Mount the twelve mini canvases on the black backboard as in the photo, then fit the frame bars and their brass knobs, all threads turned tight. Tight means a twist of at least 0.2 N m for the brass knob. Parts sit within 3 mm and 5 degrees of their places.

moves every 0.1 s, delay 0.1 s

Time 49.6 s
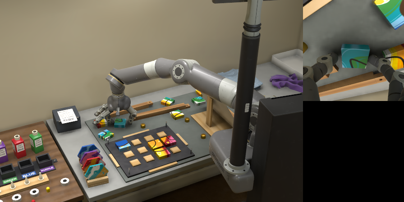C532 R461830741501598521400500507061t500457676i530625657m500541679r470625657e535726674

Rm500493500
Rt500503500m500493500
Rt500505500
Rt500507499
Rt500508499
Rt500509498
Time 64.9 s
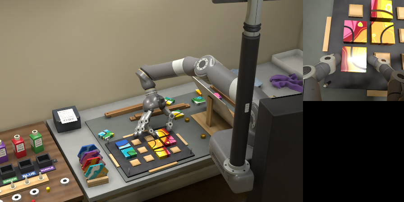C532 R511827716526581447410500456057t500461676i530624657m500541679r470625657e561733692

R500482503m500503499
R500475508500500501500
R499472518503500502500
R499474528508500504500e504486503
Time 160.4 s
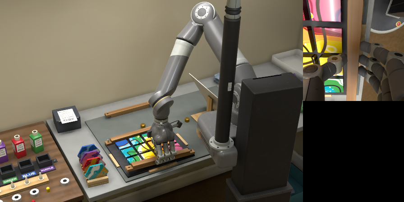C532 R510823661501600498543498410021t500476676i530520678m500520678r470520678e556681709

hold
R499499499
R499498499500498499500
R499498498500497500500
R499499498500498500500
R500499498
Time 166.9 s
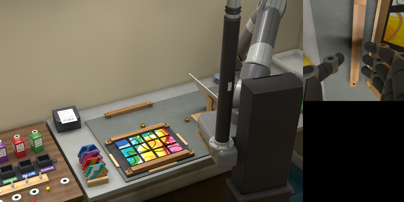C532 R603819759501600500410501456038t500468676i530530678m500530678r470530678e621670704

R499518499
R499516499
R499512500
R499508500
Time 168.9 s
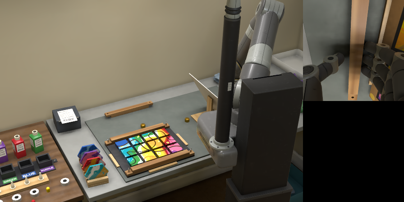C532 R603829759500600500410500456039t500468676i530530678m500530678r470530678e622676710

Rt500505500m500495500r500495500
Rt500505500i500495500m500495500r500495500
Rt500505500i500495500m500495500r500495500
Rt500505500m500495500r500495500
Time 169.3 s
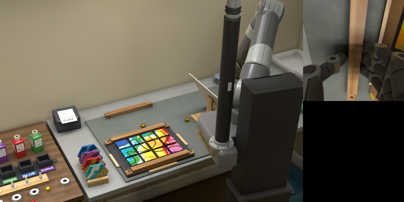C532 R603829759500600500410500456029t500473676i530525678m500525678r470525678e622676710

Rt500505500i500495500m500494500r500495500
Rt500503499i500499500m500498499r500498499
Rt500510496i500495498m500495498r500495498
Rt500517493i500492497m500492497r500492497
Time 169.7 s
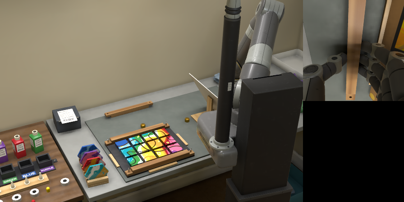C532 R603829759500600500410500456023t500476676i530522678m500522679r470521678e622676710

Rt500519492i500491497m500490497r500490497
Rt500519493i500490497m500489497
Rr500490497
Rt500518493m500489496
hold
R499495499
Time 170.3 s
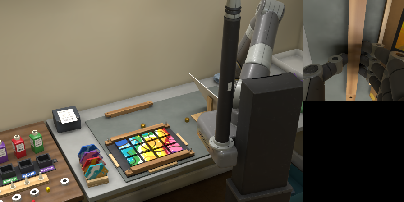C532 R603829759500600500410500456020t500478675i530522678m500521678r470521678e622677710

R499487499
R497476497
R495467494
R492459491
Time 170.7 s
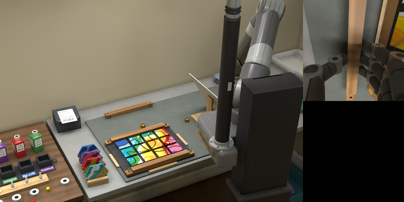C532 R603825759500600500410500456020t500477675i530522678m500521678r470521678e622672706

R489452488
R485447485
R482444483
R479445481e487469459
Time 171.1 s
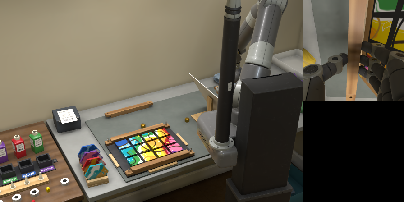C532 R598803753500600501410500456020t500477675i530522678m500521678r470521678e619658693

R475446480e484472458
R471449479
R465453478
R459460476
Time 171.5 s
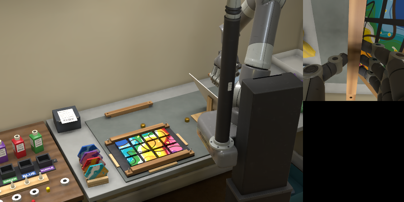C532 R587779745500600501410500456020t500477675i530522678m500521678r470521678e610645673

R454468475
R450480472
R447493470
R450509469
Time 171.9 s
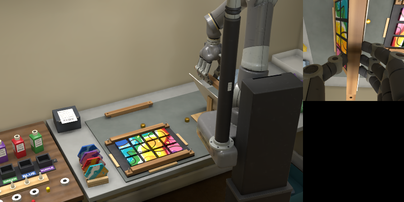C532 R570765735500600501410501456020t500477675i530522678m500521678r470521678e598638658

R455525469
R462536470
R469544472
R474549474
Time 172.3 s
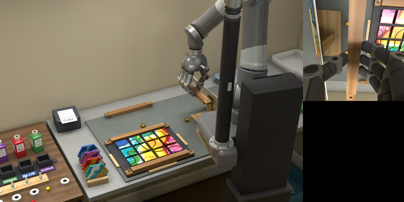C532 R547774719501600500410501456020t500477675i530521678m500521678r470521678e594639663

R477551478
R479552481e480523546
R482551484e473525542
R486547487e467524532
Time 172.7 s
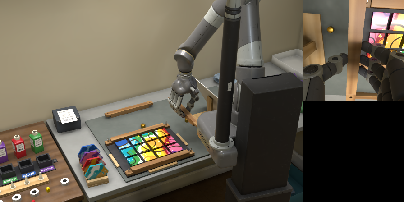C532 R537794710500600500410500456020t500477675i530521678m500521678r470521678e587648683

R489540490e467522523
R493532494
R497524498
R499514500
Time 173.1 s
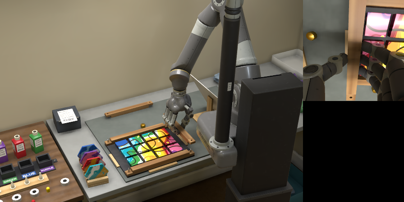C532 R531816705500600500410500456020t500477675i530522678m500521678r470521678e574658695

R500506500
hold
hold
hold
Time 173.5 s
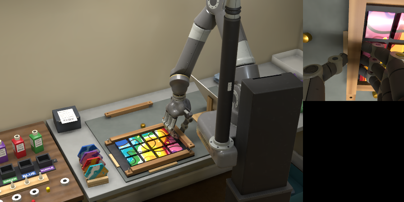C532 R531820705500600500410500456020t500477675i530521678m500521678r470521678e570660696

hold
R500500500
R500502500500500501500
R500504500
R500504500
R500504500
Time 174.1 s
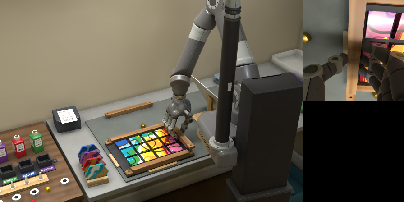C532 R531820705499600500410499456020t500477675i530521678m500521678r470521678e569661697

R500505500
R500505500
R500503500
hold
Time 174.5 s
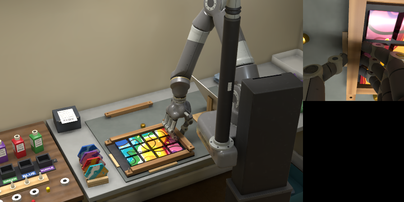C532 R531823705499600500410499456020t500477675i530521678m500521678r470521678e567662698

R501500500
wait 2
Rt500510497i500494498m500494498r500494498
R500499500t500501500i500499500m500499500r500499500
Rt500499500i500501500m500501500r500501500
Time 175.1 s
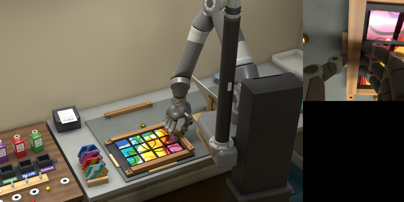C532 R531823705499600500410499456021t500477675i530522678m500521678r470521678e567662698

R500499500t500498500i500503500m500503500r500503500
Rt500497500i500504500m500504500r500504500
R500498500t500493500i500507500m500508500r500508500
R500495500
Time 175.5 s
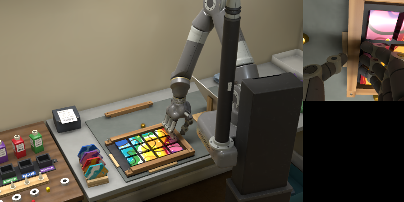C532 R531823705499600500410499456026t500475676i530524678m500524678r470524678e567662698

R499490500m500504500
R497482503
R492477507500501500500
R481478516500505500500
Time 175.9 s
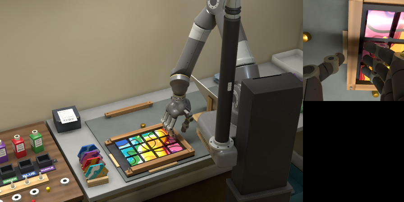C532 R530818705499600500410499456038t500469676i530530678m500530679r470530678e571659696

R471483524499510500500
R462489531499517500500
R458494535500525500500
R457497537500531499500
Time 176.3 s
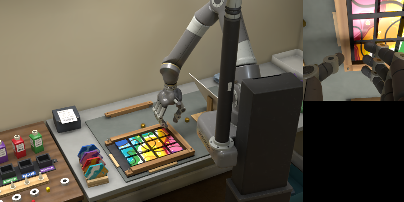C532 R518810715499600500404499471038t500468676i530530678m500530679r470530678e573660697

R456498537500534500500
R457499537501535500500
R457499537501535500500
R457499536501535500500e472526508
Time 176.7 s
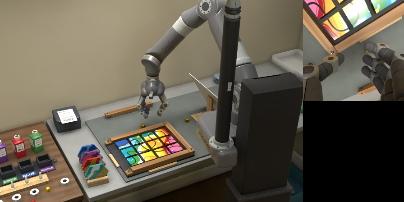C532 R501809730500600500401500515038t500468676i530530678m500530679r470530678e561669702

R457500537501534500500
R457500537501534501500
R457500536501533501500
R460501534501526501500
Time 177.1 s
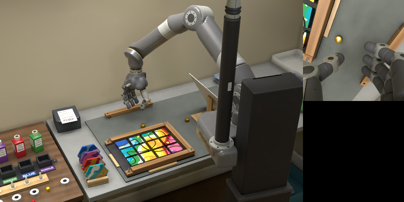C532 R480809749501600499428501570038t500468676i530530678m500530679r470530678e547683705

R464502531501519501500
R470504527501512500500
R475508522501506500500
R484512515501503501500
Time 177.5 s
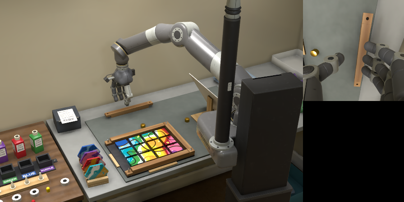C532 R465810761501600499453501588038t500468676i530530678m500530679r470530678e534702707

R493513507
R499508503
R500503501
hold
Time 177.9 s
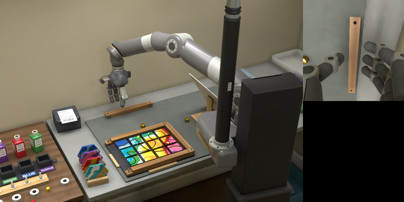C532 R459815766501600499457501590038t500468676i530530678m500530679r470530678e530712707

hold
hold
hold
R500504500
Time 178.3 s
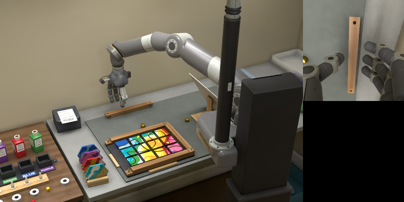C532 R459815766500600500456500590038t500468676i530530678m500530679r470530678e530712707

R500508499
R500513499
R501516499
R501518500
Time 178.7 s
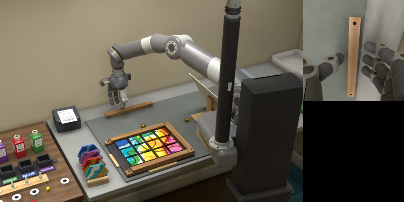C532 R459820766500600500456500590038t500468676i530530678m500530679r470530678e530714708

R500517500
R500515500
R500512500
R500508500
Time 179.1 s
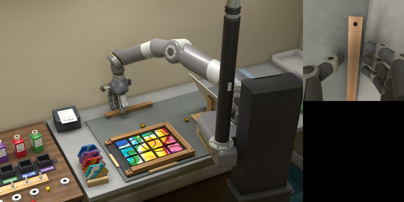C532 R459827766500600500456500590038t500468676i530530678m500530679r470530678e529719708

R500506500
hold
R500500500
hold
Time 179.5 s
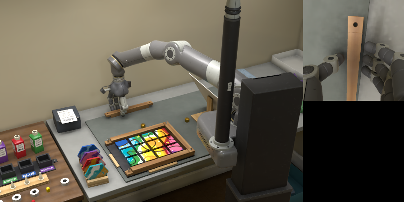C532 R459829766500600500456500590038t500468676i530530678m500530679r470530678e529721708

hold
Rt500505500i500495500m500495500r500495500
Rm500494500r500494500
Rt500506500i500495500m500494500r500494500
Rt500506500i500495500m500494500r500494500
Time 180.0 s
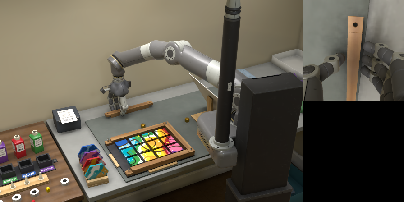C532 R459829766500600500456500590032t500471676i530527678m500527679r470527678e529721708

Rt500505500i500495500m500494500r500494500
Rt500505500i500495500m500494500r500494500
Rt500501500i500495500m500499500r500499500
Rt500502499i500499500m500497499r500498499
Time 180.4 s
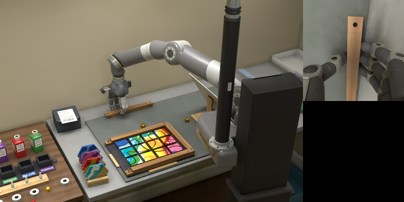C532 R459829766500600500456500590023t500475677i530522678m500521679r470521679e529721708

Rt500510497i500496499m500494498r500495498
Rt500517494i500493497m500490497r500491497
Rt500521491i500490496m500488495r500489496
hold
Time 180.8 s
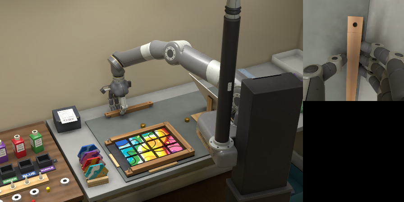C532 R459829766500600500456500590021t500476676i530521678m500520679r470521678e529721708

Rt500520492m500488496r500489497
Rr500489496
hold
R500498500
R500491499
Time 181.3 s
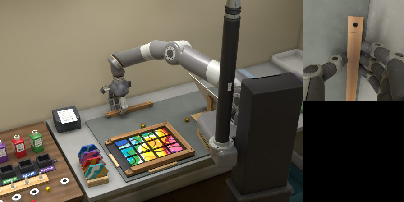C532 R459829766500600500456500590020t500477676i530521678m500521679r470520678e529721708

R501483498
R501474492501499500500
R501469483500497500500
R502472467500493500500
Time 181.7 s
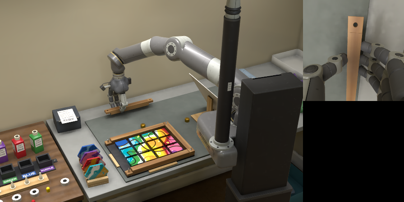C532 R459824765500600500456500590020t500477676i530521678m500521679r470520678e530713707

R504479454500487499500e510453488
R504485444500479499500e510458487
R503491441499472499500
R504495440499468499500
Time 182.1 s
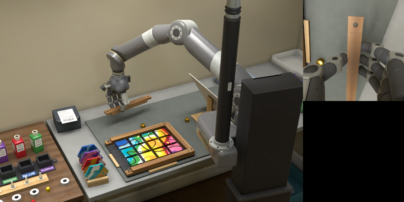C532 R460813749500600501442499582020t500477676i530521678m500521679r470520678e534693702

R504496439499467499500
R504497439499467499500
R504499439499467500500
R504500440500467500500
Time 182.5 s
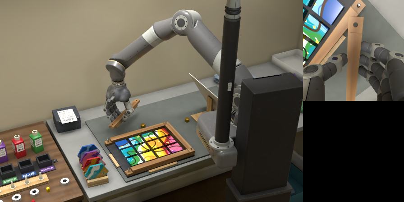C532 R462811718500600500408500538020t500477676i530521678m500521679r470520678e536681695

R504500440500467499500
R503500439500468499500
R504501440499470499500e495493488
R504502443499475499500e494495488
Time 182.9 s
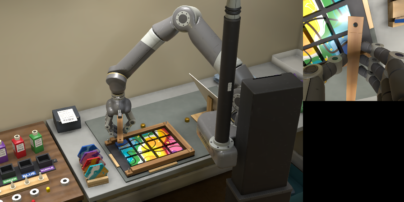C532 R463811691500600501401500488020t500477676i530521678m500521679r470520678e535674688

R504504448500481500500
R503508457500488500500
R502513469500495500500
R501516483499498500500
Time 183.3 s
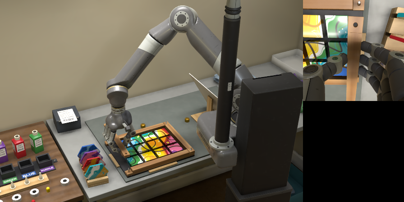C532 R464813668500600501409500458020t500477676i530521678m500521679r470520678e531673681

R501515494
R500509499
hold
hold
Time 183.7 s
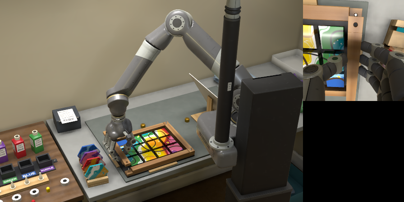C532 R464819663500600500410500457020t500477676i530521678m500520679r470520678e527676680

hold
hold
R501501500499500499500
R501502501499499499500
R501504501499499499500
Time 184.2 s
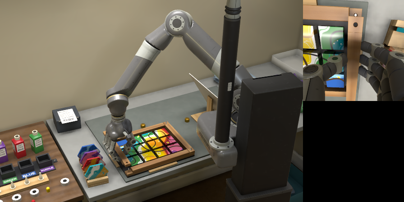C532 R465820663501600500410501456020t500477676i530521678m500520679r470520678e527676680

R500504500i500489496r500489497
R500504500
R500504500
R500505500
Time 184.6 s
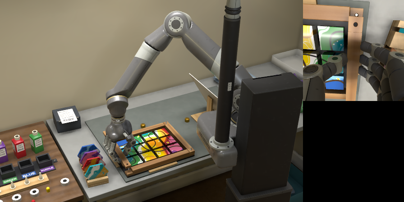C532 R465821663501600500410501456020t500477676i530521678m500520679r470520678e527677681

R500505500
R500505501
R501505501
hold
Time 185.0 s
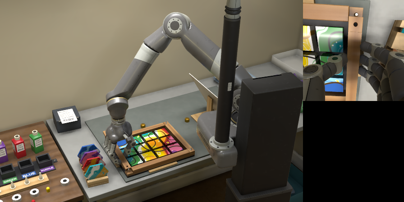C532 R465823663501600500410501456020t500477676i530521678m500520679r470520678e526679681

hold
hold
R500499500499500500500
R500497500
R500495500499500500500
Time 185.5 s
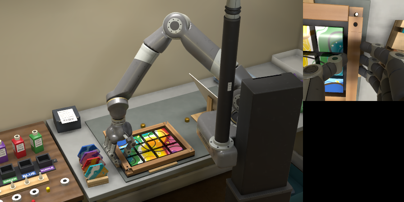C532 R465823663501600499410501456020t500477676i530521678m500520679r470520678e526679681

R500494501498500500500
R500494501498500499500
R500494501498500499500
R500494500498500499500
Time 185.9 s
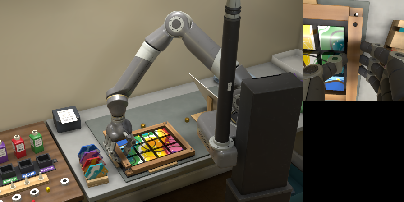C532 R465821664502600497410500456020t500477676i530521678m500520679r470520678e527678683

R500494499497500499500
R501495499497500499500
R501495498497500499500
R502497496498500499500
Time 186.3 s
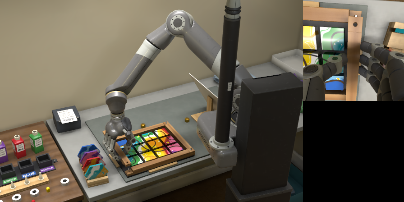C532 R465819663503600493410499456020t500477676i530521678m500520679r470520678e529678685

R503499496498500499500
R503500495498500499500
R502500496498500499500
R502501496498500499500
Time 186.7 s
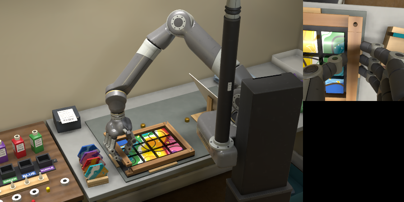C532 R466818661505599489410500456020t500477676i530521678m500520679r470520678e530679687

R502502497
R501503498499500499500
hold
hold
